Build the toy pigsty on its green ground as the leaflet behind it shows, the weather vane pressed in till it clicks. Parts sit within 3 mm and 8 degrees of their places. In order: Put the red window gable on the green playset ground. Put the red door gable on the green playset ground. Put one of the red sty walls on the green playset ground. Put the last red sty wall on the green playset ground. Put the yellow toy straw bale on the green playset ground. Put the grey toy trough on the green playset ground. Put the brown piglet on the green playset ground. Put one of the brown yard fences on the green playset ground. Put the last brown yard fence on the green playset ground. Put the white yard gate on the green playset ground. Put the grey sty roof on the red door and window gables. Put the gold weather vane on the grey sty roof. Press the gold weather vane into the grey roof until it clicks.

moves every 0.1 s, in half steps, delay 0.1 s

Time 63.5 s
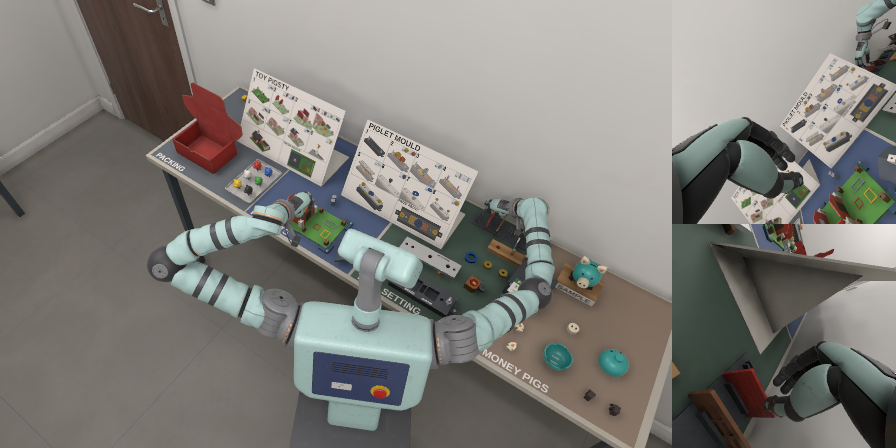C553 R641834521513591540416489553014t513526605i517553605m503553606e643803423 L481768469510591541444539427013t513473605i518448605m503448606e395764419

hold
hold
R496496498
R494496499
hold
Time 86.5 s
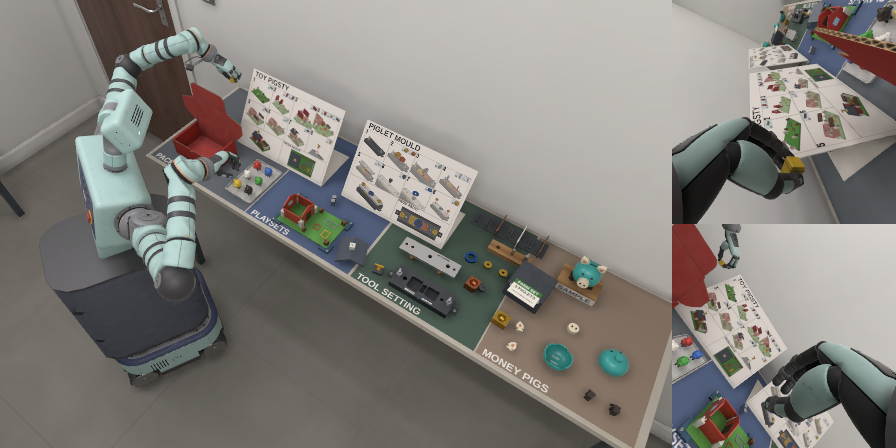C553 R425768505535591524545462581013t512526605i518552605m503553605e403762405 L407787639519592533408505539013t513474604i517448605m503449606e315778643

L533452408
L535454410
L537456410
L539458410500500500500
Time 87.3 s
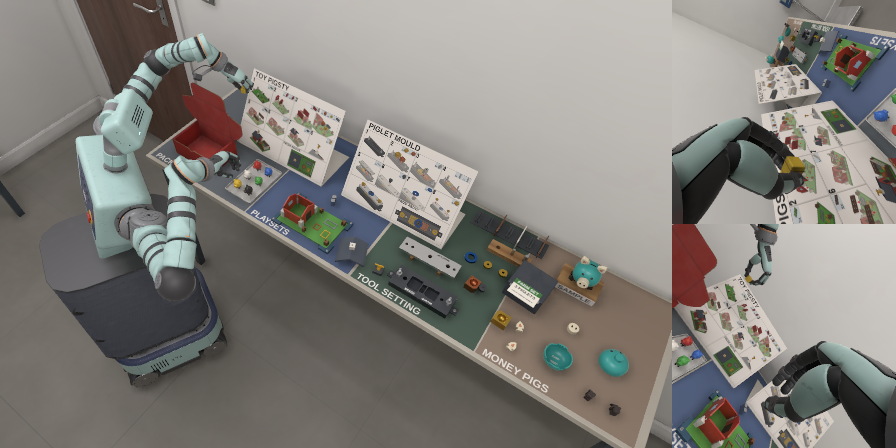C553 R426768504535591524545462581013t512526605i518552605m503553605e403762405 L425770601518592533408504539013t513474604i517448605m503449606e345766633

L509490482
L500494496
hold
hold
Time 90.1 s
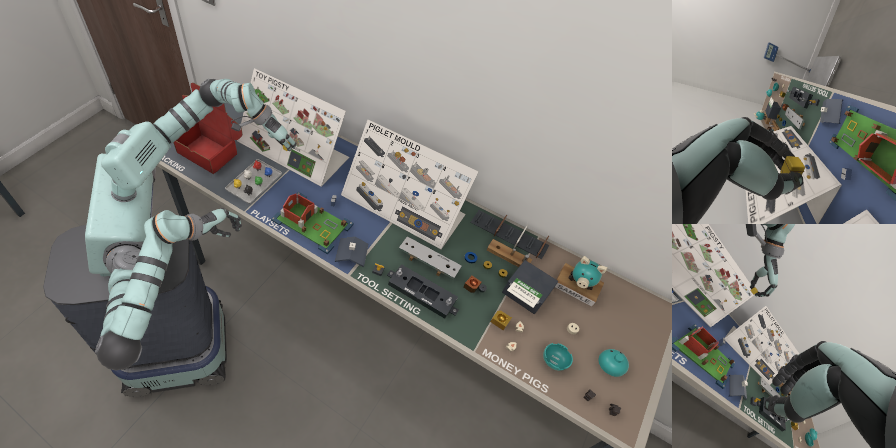C553 R432768450541591512567462563013t512526605i518552605m503553605e380762362 L466774534528592526424505564013t513474604i517448605m503449606e399768592

L545568451
L545570449
L545572451
L546574453
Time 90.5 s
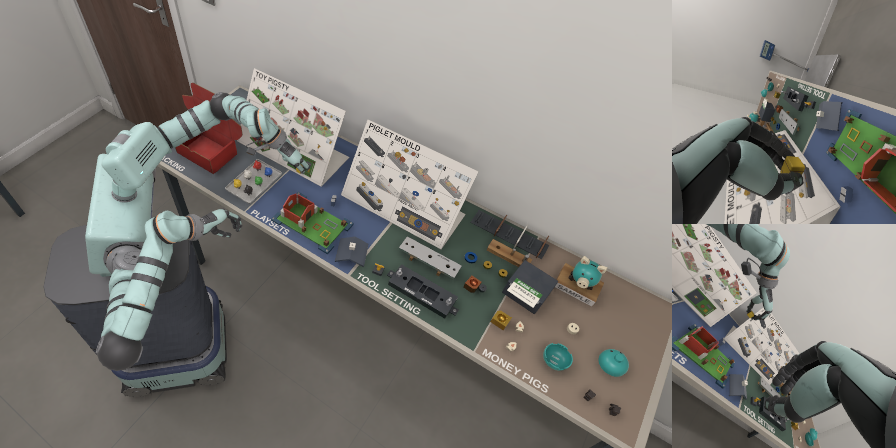C553 R432768450541591512567462563013t512526605i518552605m503553605e380762362 L477790523527593526424504564013t513474604i517448605m503449606e408776583

L542578454
L540580456
L537582461
L534584462
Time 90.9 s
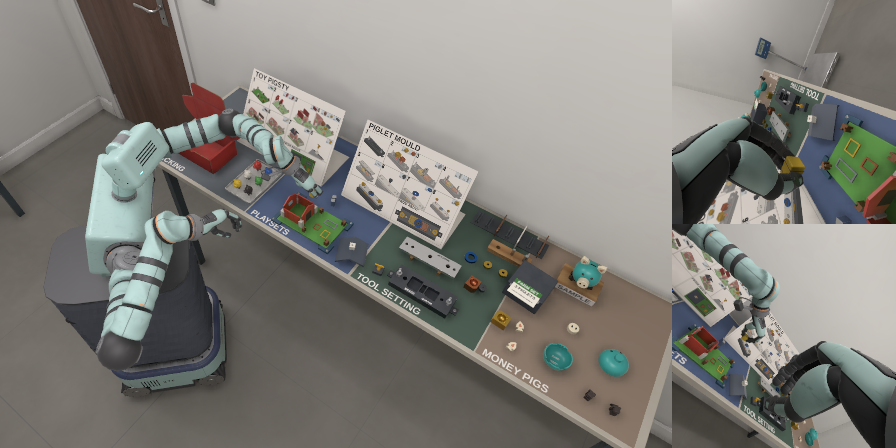C553 R432768450541591512567462563013t512526605i518552605m503553605e380762362 L486808514527593526424504564013t513474604i517448605m503449606e413787574

L529588468
L526590473
L520592480499498498500
L513590486
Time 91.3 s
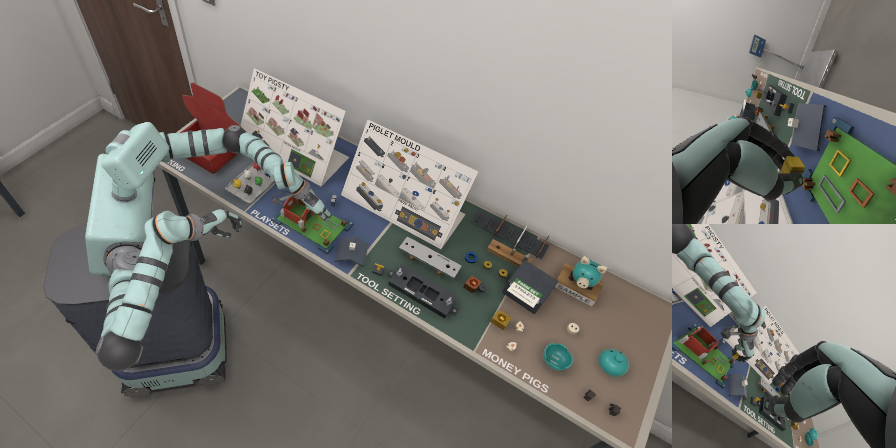C553 R432768450541591512567462563013t512526605i518552605m503553605e380762362 L493829507527593527423504564013t513474604i517448605m503449606e415798566

L506574492
L501554498
L498532501
L496512501
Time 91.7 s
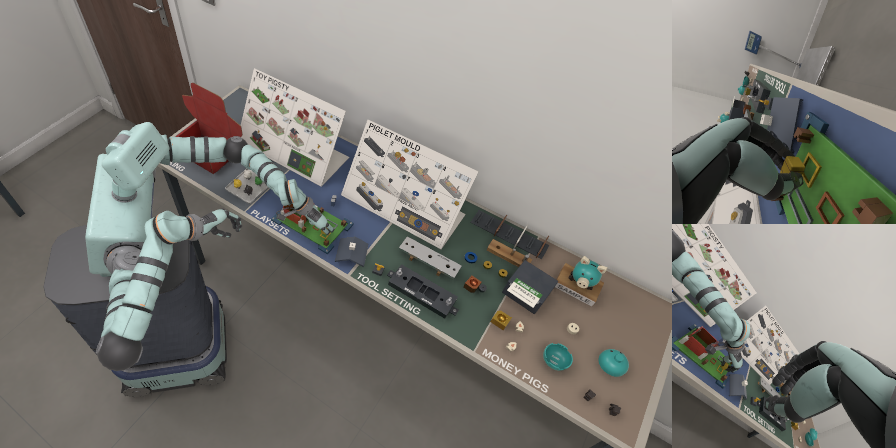C553 R432768450541591512567462563013t512526605i518552605m503553605e380762362 L494842506528592527423505564013t513474604i517448605m503449606e415805564

L497502503
hold
hold
hold
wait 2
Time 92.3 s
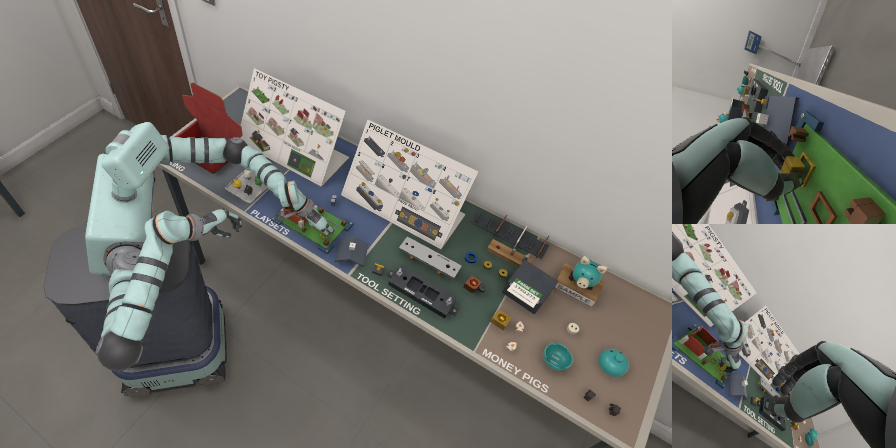C553 R432768450541591512567462563013t512526605i518552605m503553605e380762362 L494843506528592527423505564013t513474604i517448605m503449606e415806564

hold
L497498503
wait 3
L500498500501504510500
L502500499501506518500
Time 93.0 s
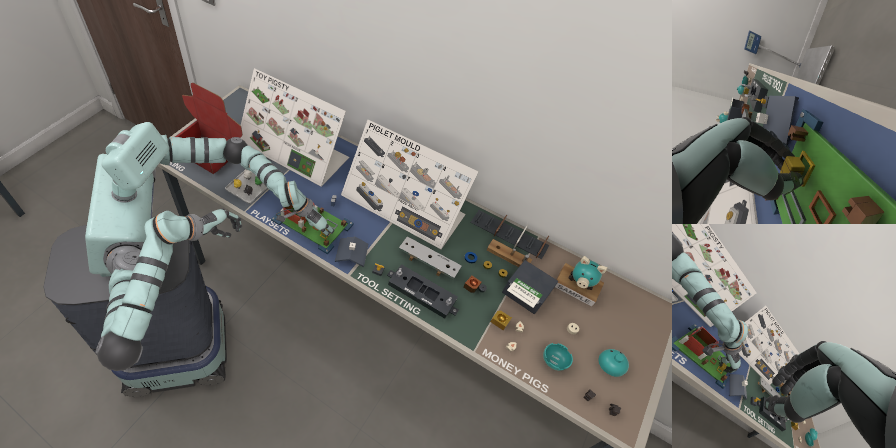C553 R432768450541591512567462563013t512526605i518552605m503553605e380762362 L494843507527593526423504564013t513474604i517448605m503449606e415805563

L499502498499504513500
L498502501
L499502502
hold
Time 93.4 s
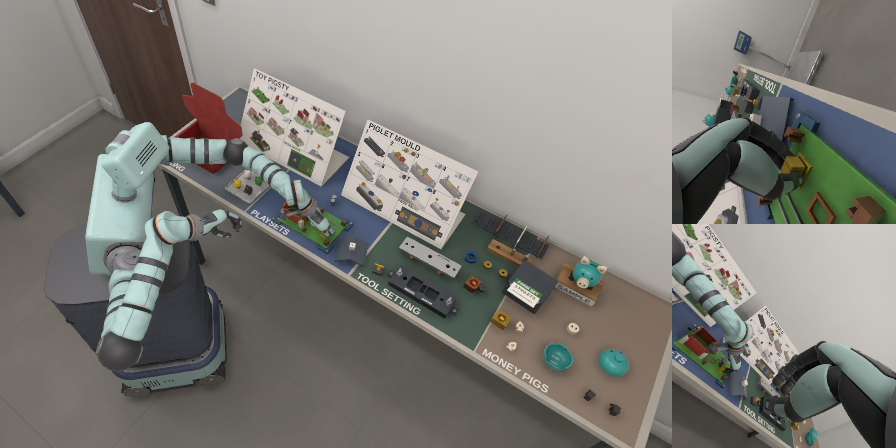C553 R432768450540591512567462563013t512526605i518552605m503553605e380762362 L494844506520595526425498566013t513474604i517448605m503449606e416805562

L499498502
L501498502
L501500502500500494500
L498500501499500490500
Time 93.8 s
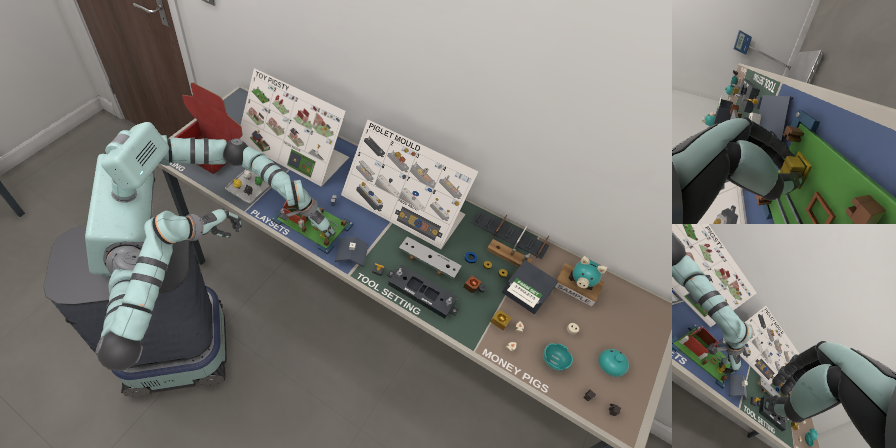C553 R432768450541591512567461563013t512526605i518552605m503553605e380762362 L495845506521594526425498566013t513474604i517448605m503449606e415805562

L494498502499500488500
L492500502501500487500
L492500502500500492500
hold
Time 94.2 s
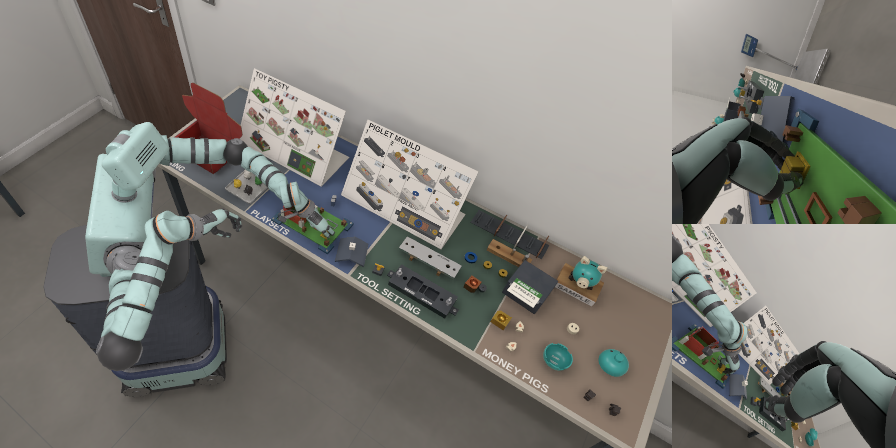C553 R432768450541591512567461563013t512526605i518552605m503553605e380762362 L495845506529592526425505566013t513474604i517448605m503449606e414807564

hold
hold
hold
Lt501488497i500507498m500505498
Lt500496499i500502499m500502499
